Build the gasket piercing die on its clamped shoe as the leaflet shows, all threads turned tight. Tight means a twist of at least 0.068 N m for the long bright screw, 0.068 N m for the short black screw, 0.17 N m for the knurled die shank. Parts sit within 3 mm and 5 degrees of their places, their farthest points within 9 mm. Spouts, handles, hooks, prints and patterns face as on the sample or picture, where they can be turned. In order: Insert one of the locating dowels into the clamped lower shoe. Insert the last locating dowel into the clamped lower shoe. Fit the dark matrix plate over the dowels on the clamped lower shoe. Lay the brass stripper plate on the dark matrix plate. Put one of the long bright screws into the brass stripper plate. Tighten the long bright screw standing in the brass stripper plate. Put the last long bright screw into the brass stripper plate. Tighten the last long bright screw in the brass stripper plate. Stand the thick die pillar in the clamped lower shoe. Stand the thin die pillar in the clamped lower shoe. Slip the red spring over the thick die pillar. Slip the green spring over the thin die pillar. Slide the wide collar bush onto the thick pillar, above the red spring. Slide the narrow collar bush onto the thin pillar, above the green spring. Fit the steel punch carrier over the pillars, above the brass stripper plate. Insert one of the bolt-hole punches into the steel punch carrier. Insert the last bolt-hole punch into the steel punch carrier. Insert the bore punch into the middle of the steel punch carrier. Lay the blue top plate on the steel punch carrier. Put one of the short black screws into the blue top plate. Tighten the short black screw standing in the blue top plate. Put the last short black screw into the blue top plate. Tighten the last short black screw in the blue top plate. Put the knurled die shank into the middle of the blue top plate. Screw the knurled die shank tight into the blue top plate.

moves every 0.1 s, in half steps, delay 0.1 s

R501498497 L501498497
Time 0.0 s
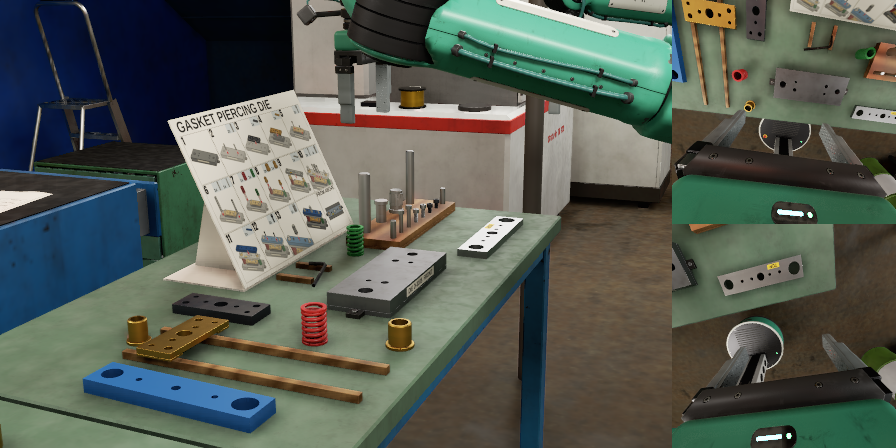C515 R609565684501600499548500588110e698524709 L512554594500600499547501588110e520511503

B504500502
B515499506
B528498510
B537497512
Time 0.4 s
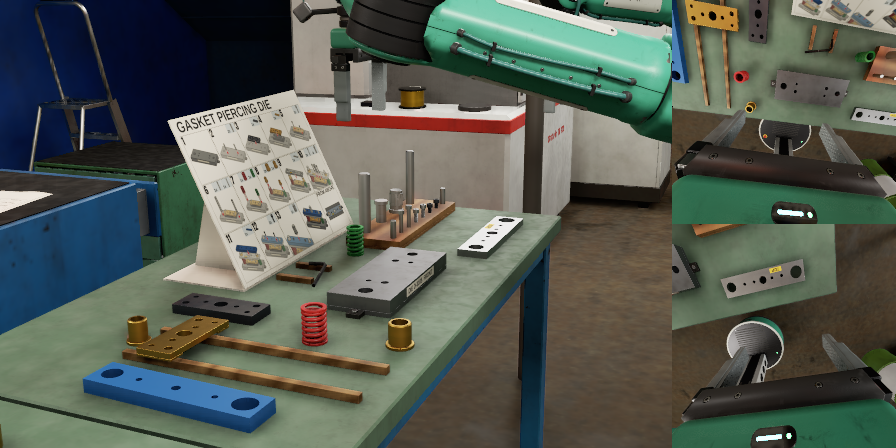C515 R604565686500600500547500588110e694524710 L508553594500600499546501589110e519511503

B538497513
B532498512
B520499508
hold
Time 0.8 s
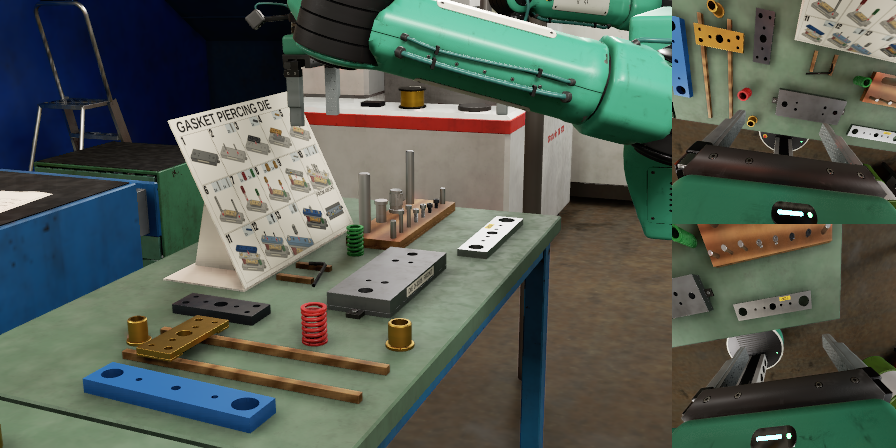C515 R584566693501600499543500590110e674524720 L491555598501600499543501590110e507511506

hold
hold
hold
hold
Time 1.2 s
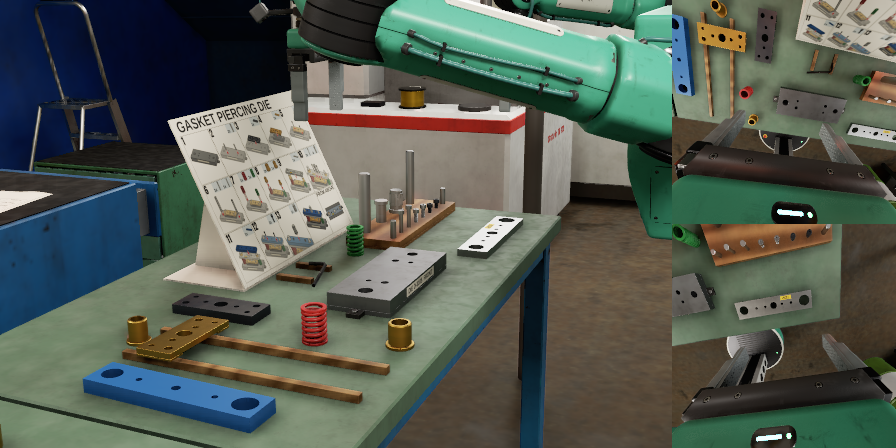C515 R586565691500600499543500590110e673524721 L493553596500600499543501590110e506511506

hold
hold
hold
hold
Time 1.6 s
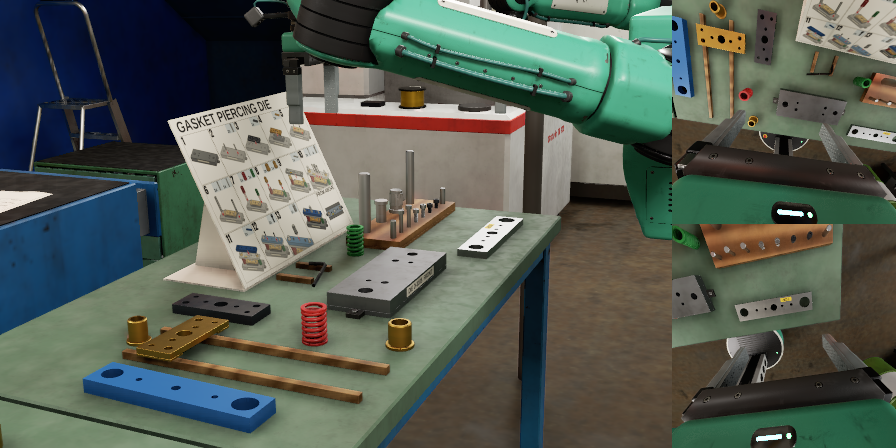C515 R584565692501600499543500590110e672524721 L492554597501600499543501590110e506511506

hold
R484512494500500500460 L488520496500500500460
R465526487500500500460 L477542494
R443542483500500500460 L460564491
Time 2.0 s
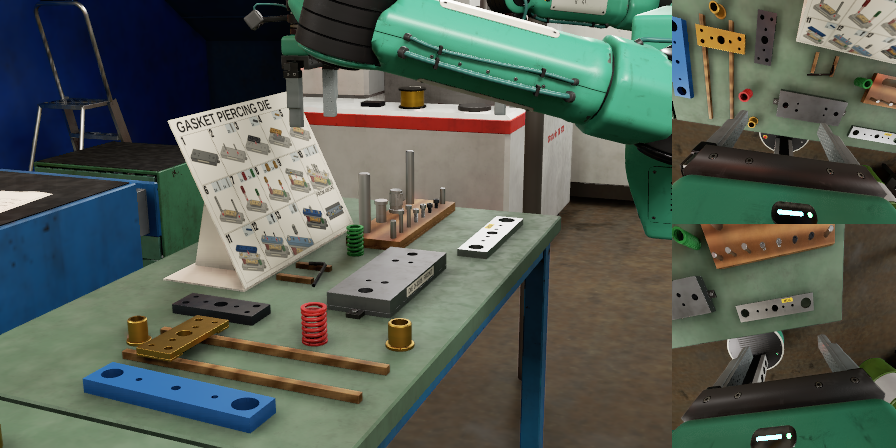C515 R582568691500600499543501590086e671523721 L491557597500600499543501590093e506512506

R429554480500500500460 L449580489
R423558479500500500469 L446590488
R422560478e408488497 L447592490
R422560478501500502500 L449590489
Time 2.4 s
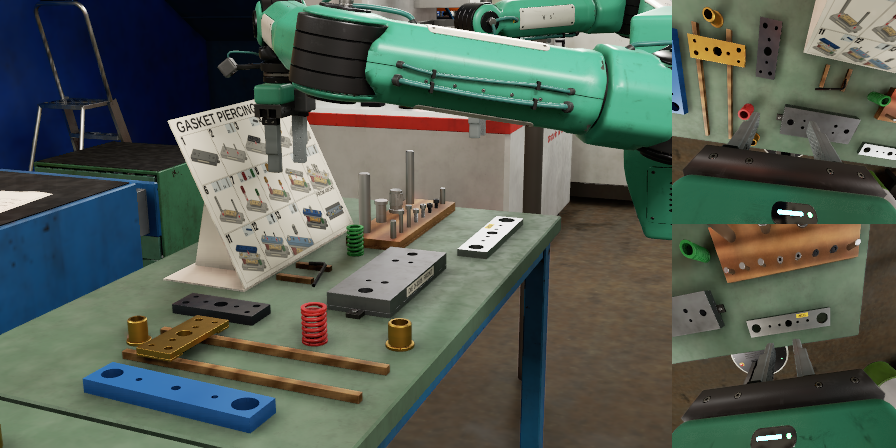C515 R566580688501600499543500590026e656521722 L479575595501600499543501590070e503521506

R422560478 L449590489
R421560479 L447590490e496542512
R421558479 L446588491
R421558479 L447588490
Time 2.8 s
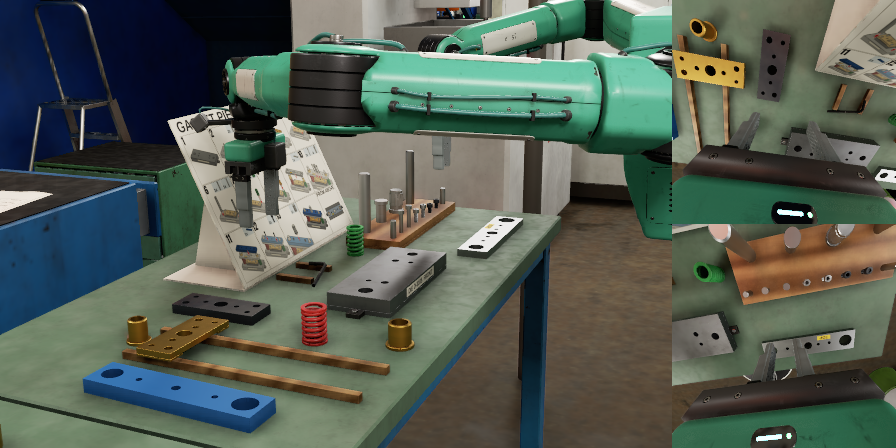C515 R548594683501600499543500590026e635521720 L467596593501600499543501590070e502531507

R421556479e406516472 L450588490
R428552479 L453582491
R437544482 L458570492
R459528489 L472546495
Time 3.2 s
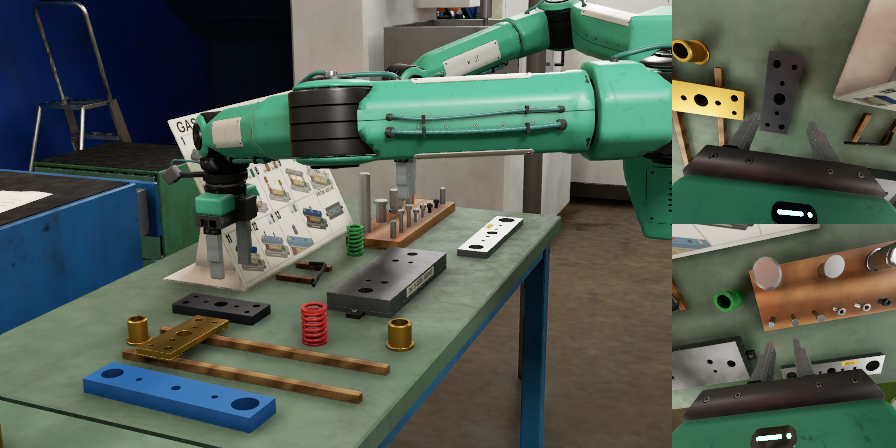C515 R531607679501600499543500590026e616525714 L456616591501600499543501590070e502541512

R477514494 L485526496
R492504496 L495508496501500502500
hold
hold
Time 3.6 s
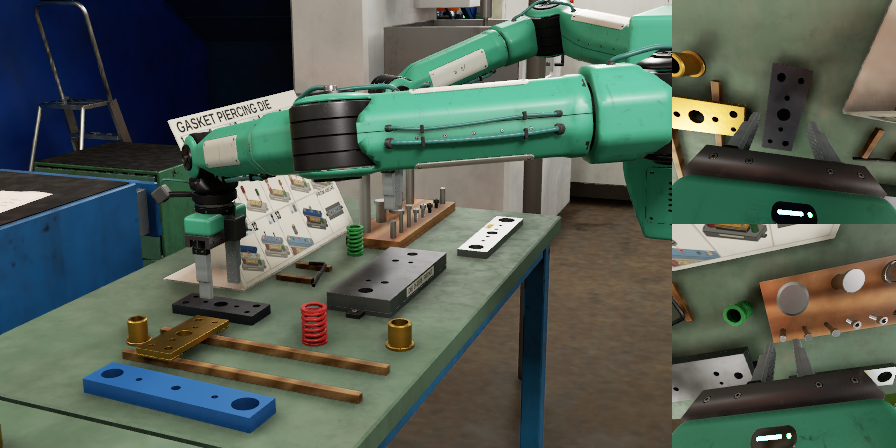C515 R526611678501600500543500590026e610527712 L452621591500600499543501590070e502546514

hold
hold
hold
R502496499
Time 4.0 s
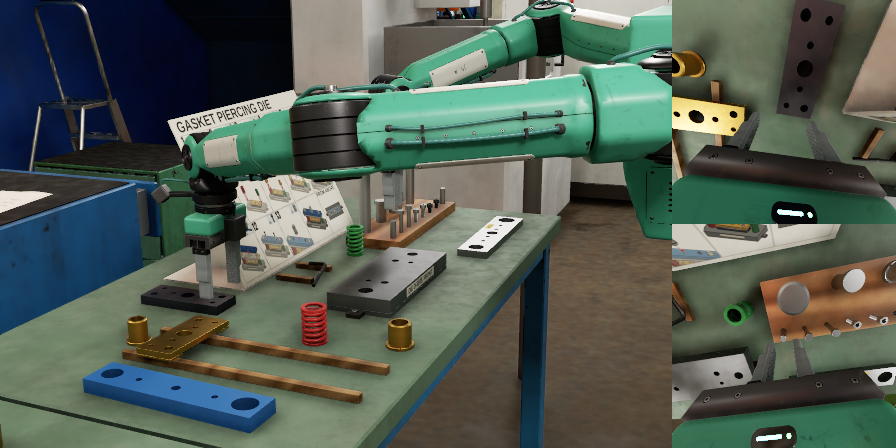C515 R526610678501600500543500590026e610527712 L452621591500600499543501590070e502546514

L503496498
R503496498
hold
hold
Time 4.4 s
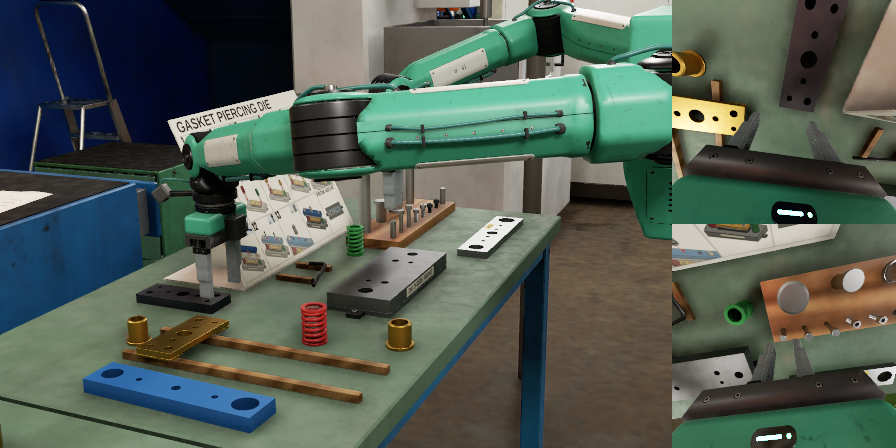C515 R527610678501600500543500590026e610527712 L453621591500600499543501590070e502546514

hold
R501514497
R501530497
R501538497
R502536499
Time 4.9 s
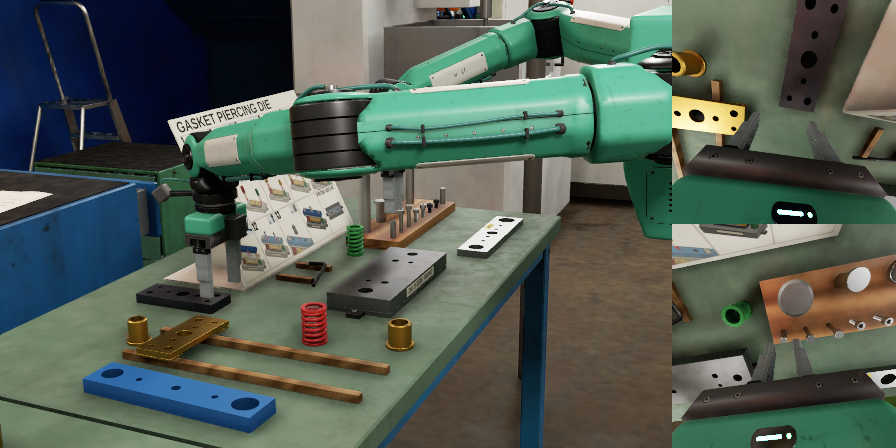C515 R526613677501600499543500590026e609529712 L453621591500600499543501590070e502546514

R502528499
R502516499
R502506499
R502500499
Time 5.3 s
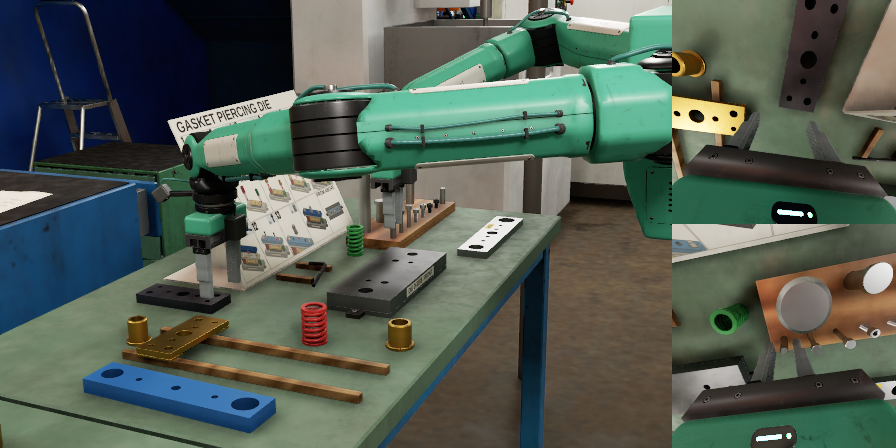C515 R526620677501600499543500590026e608532711 L453621591500600499543501590070e502546514

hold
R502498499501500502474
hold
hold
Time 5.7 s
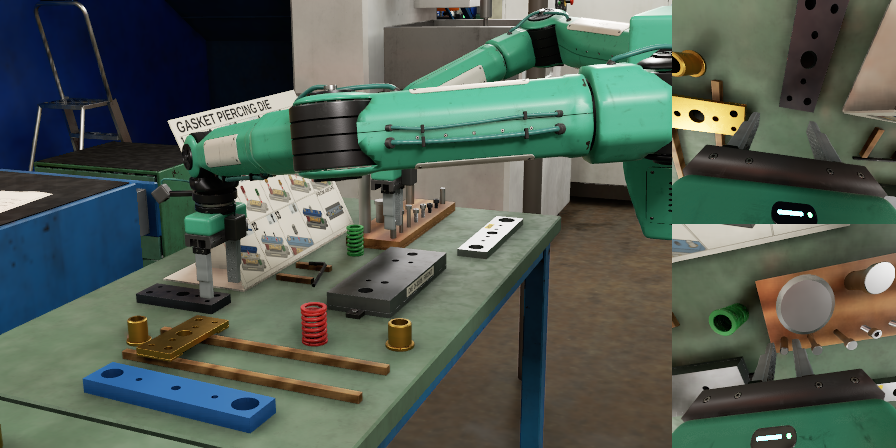C515 R526621677500600500543500590013e608532711 L452621591500600499543501590070e502546514

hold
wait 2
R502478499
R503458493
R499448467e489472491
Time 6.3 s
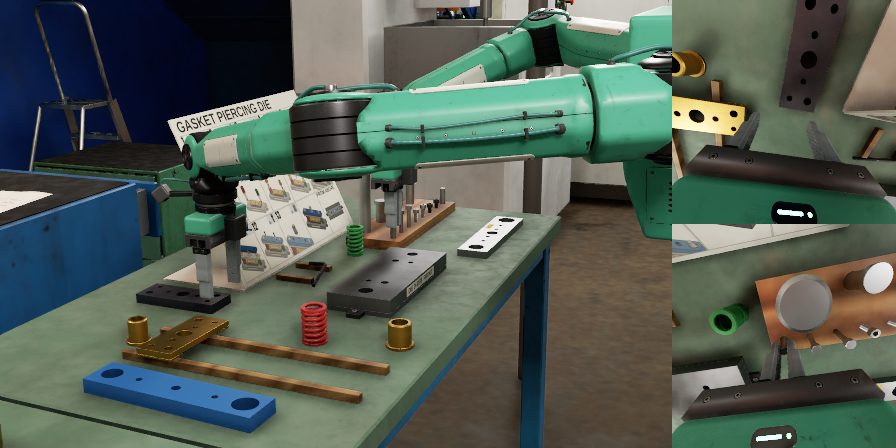C515 R526619677500600500543500590010e608532711 L452621591500600499543501590070e502546514

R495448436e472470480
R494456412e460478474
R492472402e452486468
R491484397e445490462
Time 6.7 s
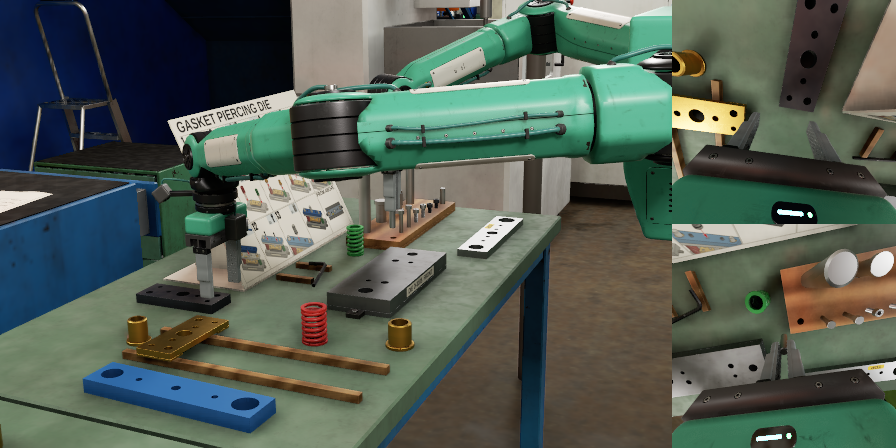C515 R525608665500600500543500590010e604525708 L453621591500600499543501590070e502546514

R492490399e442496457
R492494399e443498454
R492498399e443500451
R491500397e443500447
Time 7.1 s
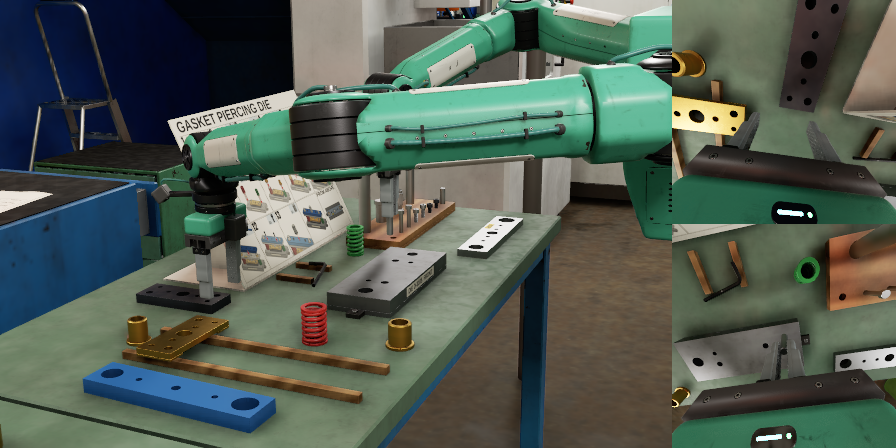C515 R523606643500600500543500590010e592523699 L452621591500600499543501590070e502546514

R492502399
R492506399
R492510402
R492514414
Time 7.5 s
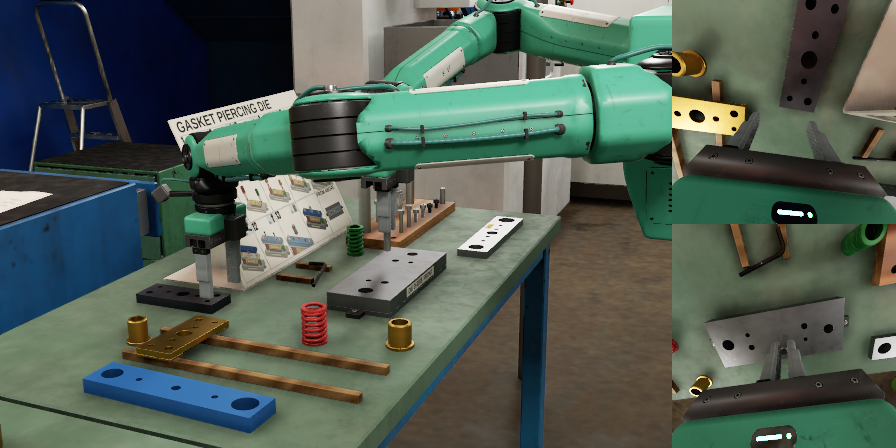C515 R520607620500600500543500590010e579523687 L452621590500600499543501590070e502546514

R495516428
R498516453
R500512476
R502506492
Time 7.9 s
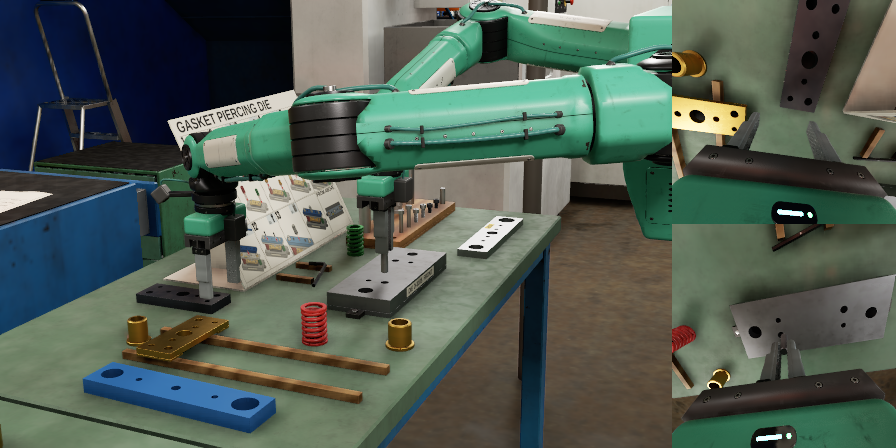C515 R518611604500600500543500590010e571526676 L452621590500600499543500590070e502546514

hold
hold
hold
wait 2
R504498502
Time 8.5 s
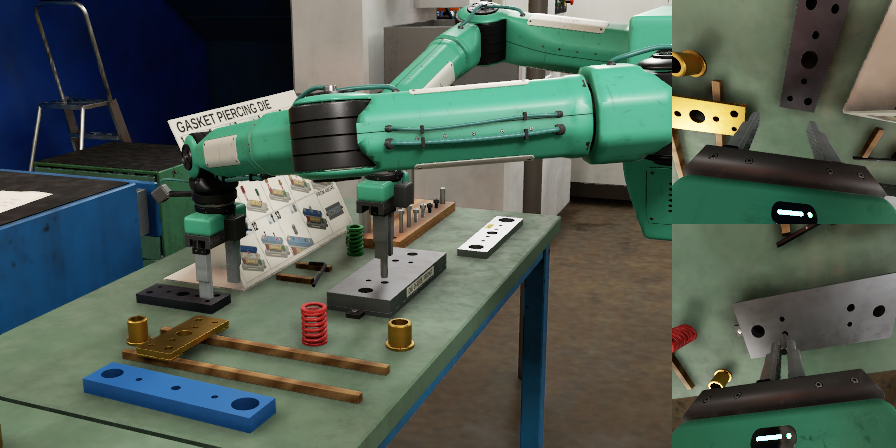C515 R518612602500600500543500590010e570527675 L452621590500600499543500590070e502546514

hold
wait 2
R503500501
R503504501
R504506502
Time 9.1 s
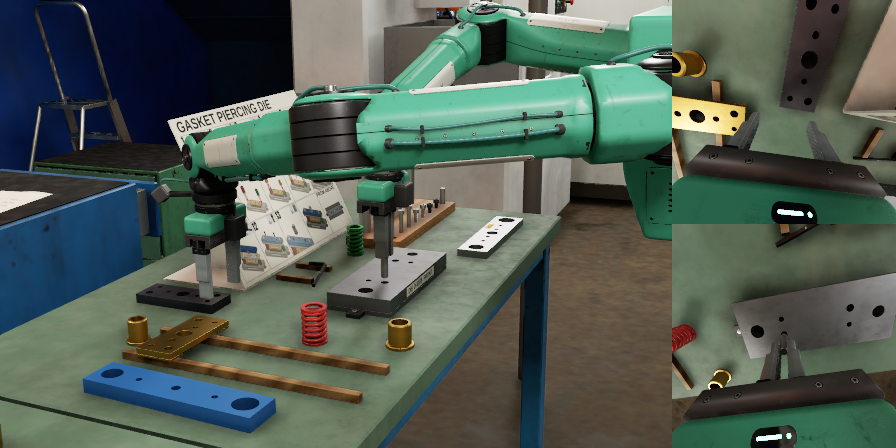C515 R518612603500600500543500590010e570527675 L452621590500600499543500590070e502546514

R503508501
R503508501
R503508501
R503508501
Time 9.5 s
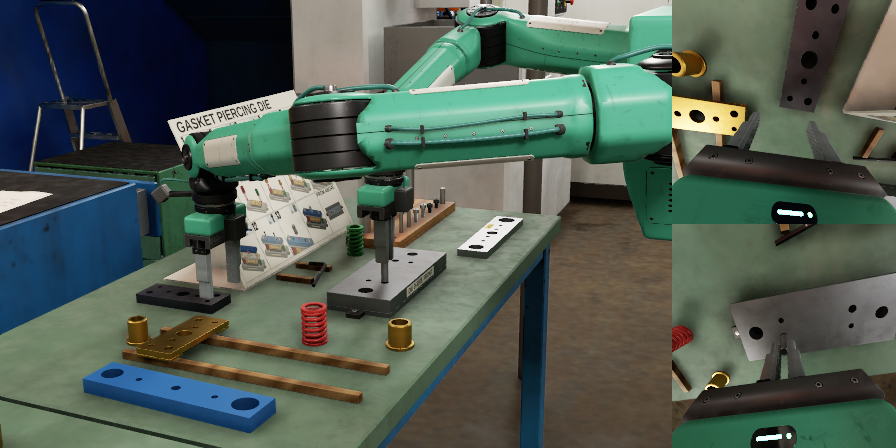C515 R518614603500600500543500590010e570528675 L452621590500600499543500590070e502546514

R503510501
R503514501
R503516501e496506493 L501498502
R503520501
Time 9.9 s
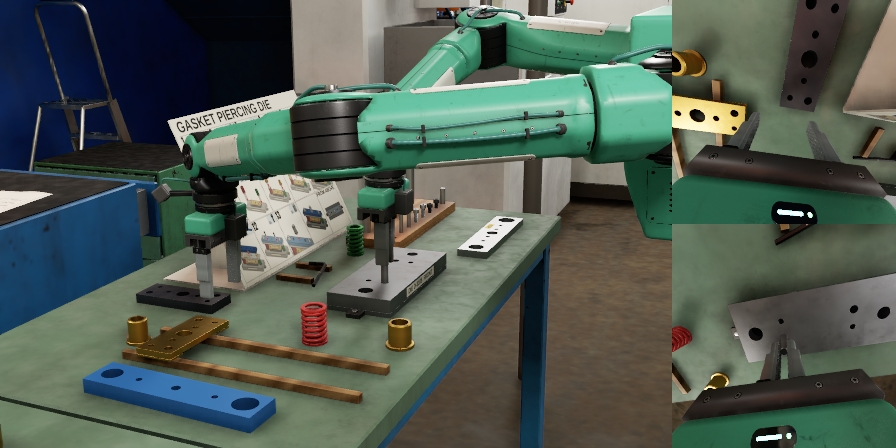C515 R518615603500600500543500590010e570529675 L453621590500600499543500590070e502546514

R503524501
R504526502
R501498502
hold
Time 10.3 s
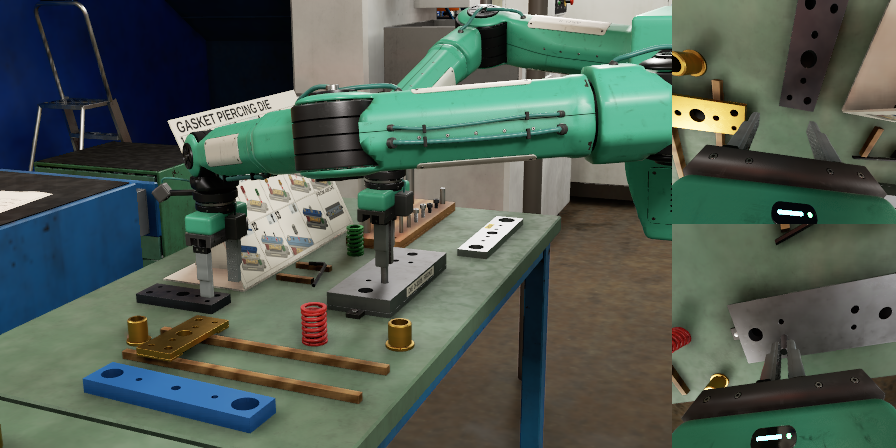C515 R518616603500600500543500590010e570529674 L453620590500600499543501590070e502546514

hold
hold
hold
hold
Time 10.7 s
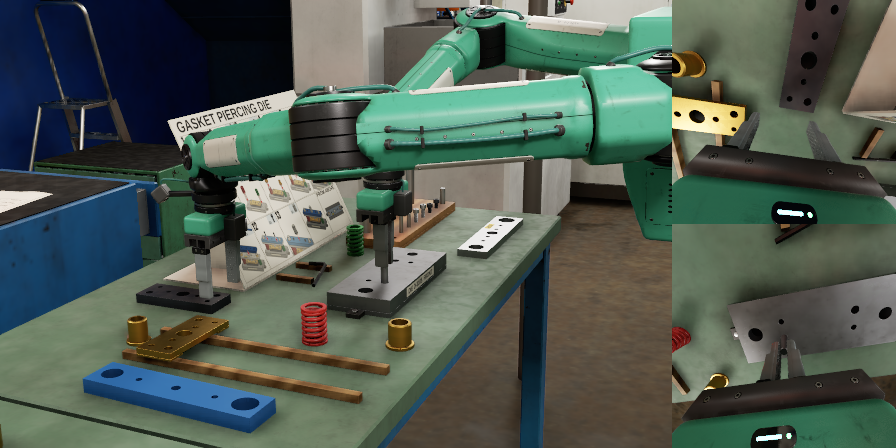C515 R518616603501600500543500590010e570529674 L452621591500600499543500590070e502546514

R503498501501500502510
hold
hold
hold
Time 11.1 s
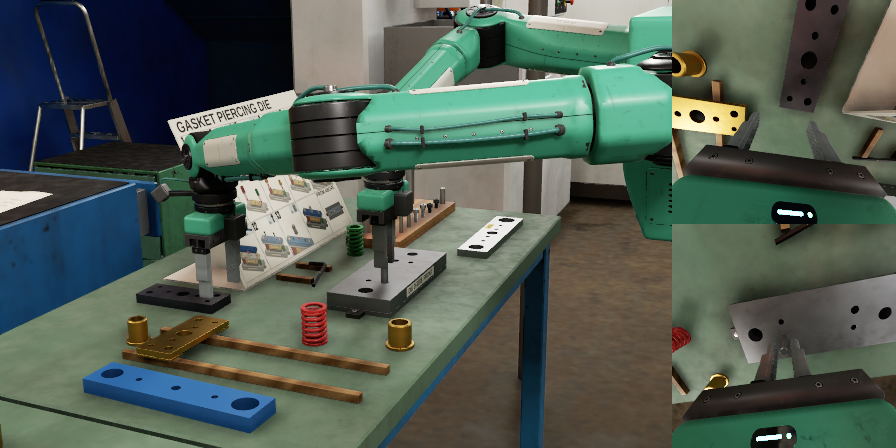C515 R518616603500600500543500590020e570528674 L452621590500600499543500590070e502546514

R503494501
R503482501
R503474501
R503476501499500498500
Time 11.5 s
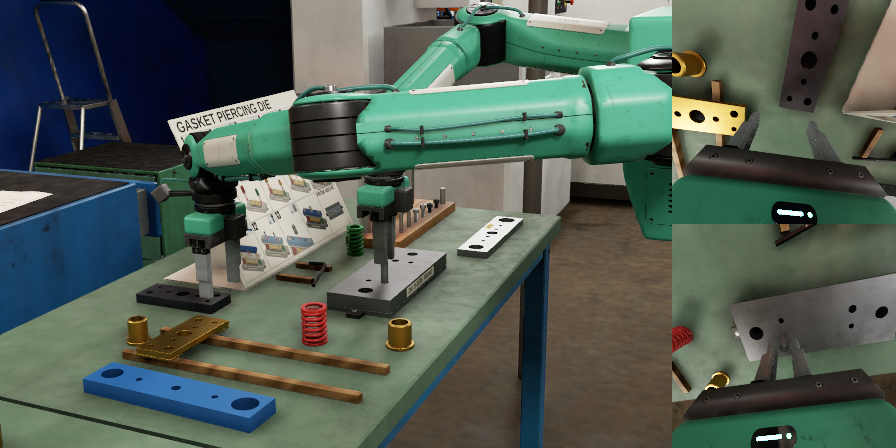C515 R518613603500600500543500590020e570527674 L452621591500600499543500590070e502546514

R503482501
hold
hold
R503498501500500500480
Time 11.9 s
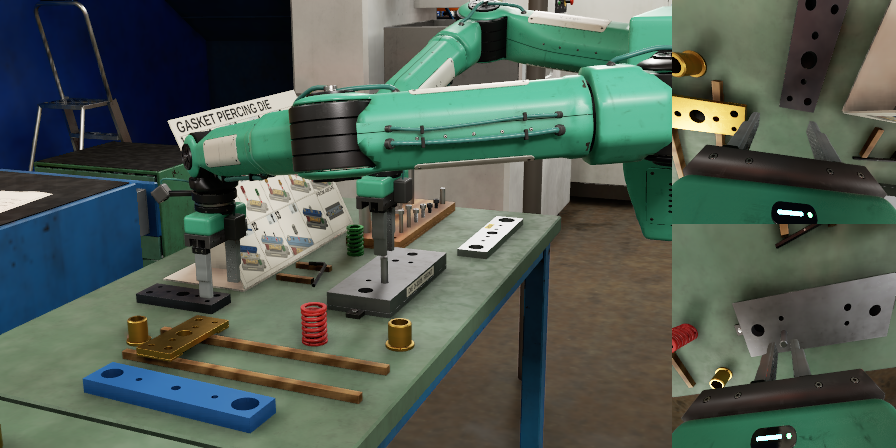C515 R518610603501600500543500590020e570526675 L452621590500600499543500590070e502546514

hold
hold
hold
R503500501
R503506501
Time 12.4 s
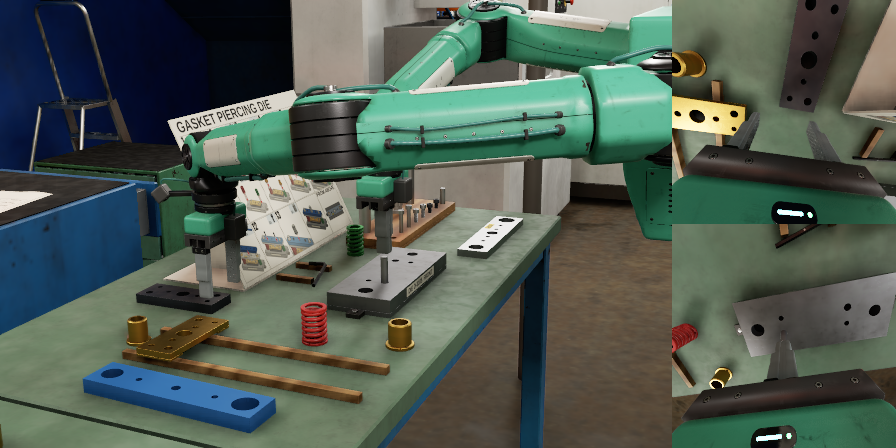C515 R518610603501600500543500590000e570526675 L452621590500600499543500590070e502546514

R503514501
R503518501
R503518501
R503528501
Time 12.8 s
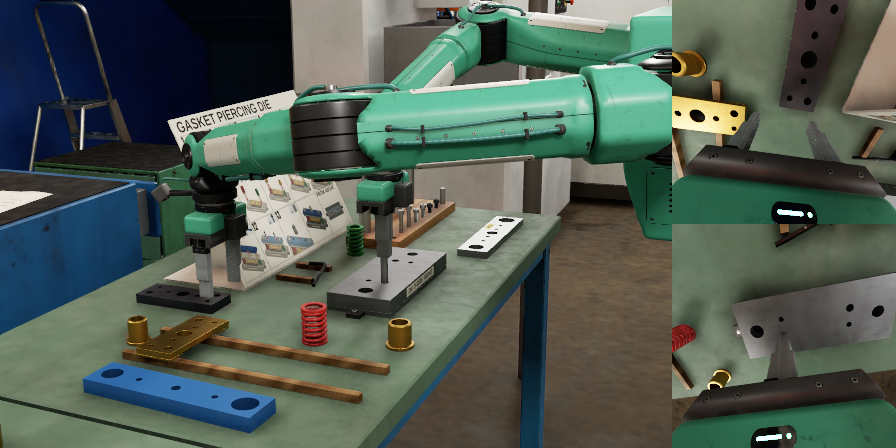C515 R518612603500600500543500590000e570527675 L453620590500600499543500590070e502546514

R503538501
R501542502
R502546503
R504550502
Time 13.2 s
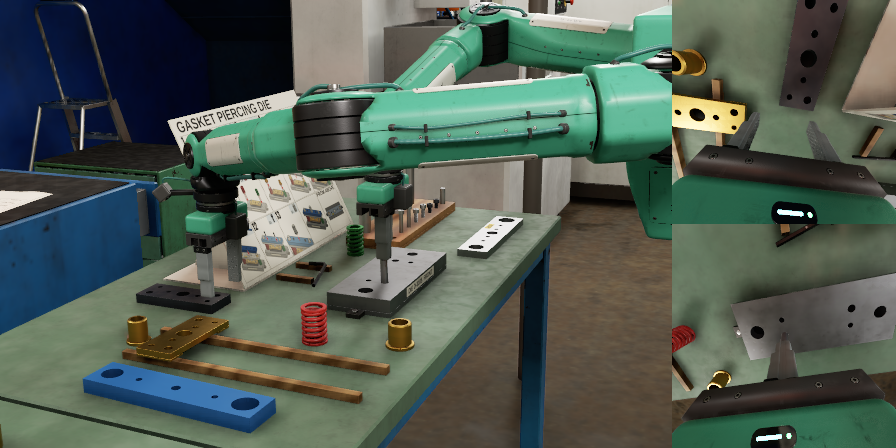C515 R518613603500600500543500590000e570528674 L453620590500600499543501590070e502546514

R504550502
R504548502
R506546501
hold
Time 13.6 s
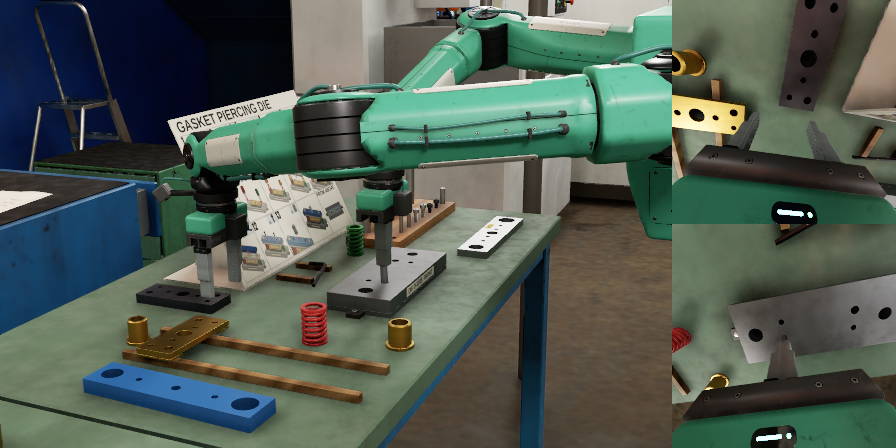C515 R518616603500600500543500590000e569530674 L453621590500600499543501590070e502546515

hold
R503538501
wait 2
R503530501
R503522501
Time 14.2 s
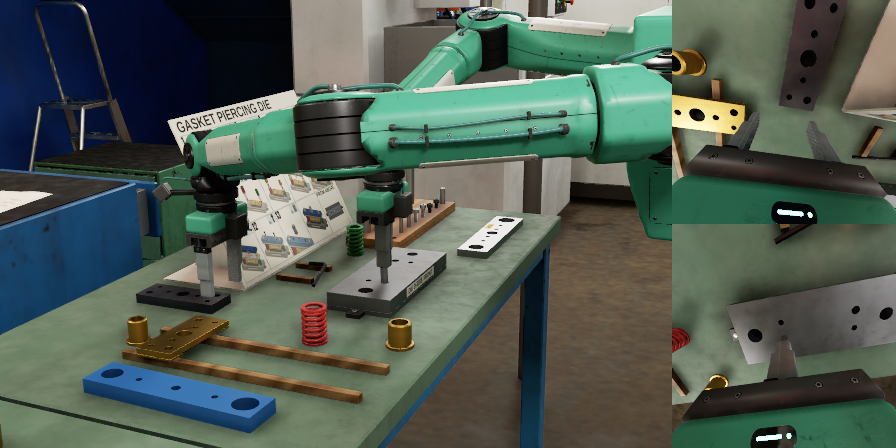C515 R518616603500600500543500590000e569530674 L453620591500600499543501590070e502546515

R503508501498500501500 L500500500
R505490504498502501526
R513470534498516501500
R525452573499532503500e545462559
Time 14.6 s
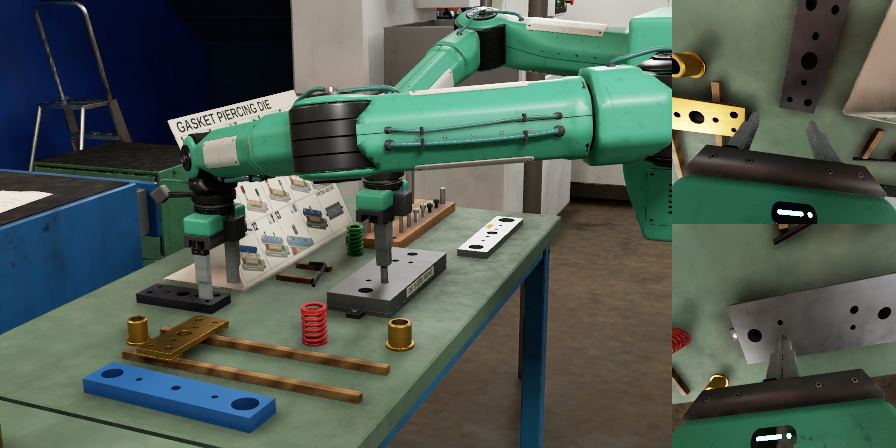C515 R518615604501600500545500589010e570530675 L452621590501600499543500590070e502546514

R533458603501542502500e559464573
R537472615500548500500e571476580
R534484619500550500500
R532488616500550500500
